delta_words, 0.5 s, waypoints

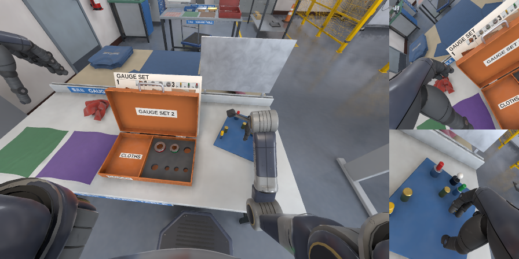R 244 510 371, 0 100 -1, 48 1 88, 43, tips 15 18 125, 24 75 125, 6 75 125, -10 40 66, -21 39 59. L -367 193 294, 0 100 0, -9 0 -100, 96, tips 15 12 123, 21 -106 124, 4 -106 125, -13 -107 122, -28 -104 102. Base. Head 5 52. Camera 606, 0 79 61, 100 0 0

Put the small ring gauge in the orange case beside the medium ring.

R right 69 down 26 away 54 cw 10 open 1t500500500i500499500m500500500r500500499l500500500 L right 0 tipaway 0
